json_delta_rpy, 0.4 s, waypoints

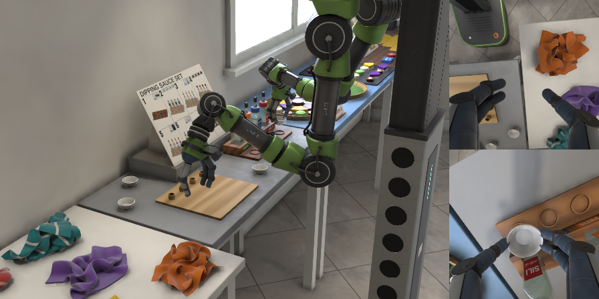R 536 -489 87, 1 4 -100, 32 95 4, 48, tips 0 -32 145, 12 33 147, -12 32 147. L 388 398 198, 0 0 -100, 17 99 0, 59, tips 0 38 145, 12 -38 146, -12 -38 146. Base. Camera -435 1652 968, 46 -79 -40, -87 -50 -1

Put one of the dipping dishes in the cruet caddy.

{"right": {"position": {"x": 5.5, "y": -10.8, "z": -12.3}, "rotation": {"roll": -0.3, "pitch": -0.3, "yaw": -1.3}, "grip": 0.26, "thumb": {"thumb_x": 0.0, "thumb_y": 25.9, "thumb_z": -8.6}, "index": {"index_x": 0.0, "index_y": -23.0, "index_z": -6.0}, "middle": {"middle_x": 0.0, "middle_y": -23.0, "middle_z": -6.0}}, "left": {"position": {"x": -0.2, "y": 0.2, "z": 0.0}, "thumb": {"thumb_x": 0.0, "thumb_y": 0.0, "thumb_z": -0.3}, "index": {"index_x": 0.0, "index_y": -0.4, "index_z": 0.1}, "middle": {"middle_x": 0.0, "middle_y": -0.4, "middle_z": 0.1}}}
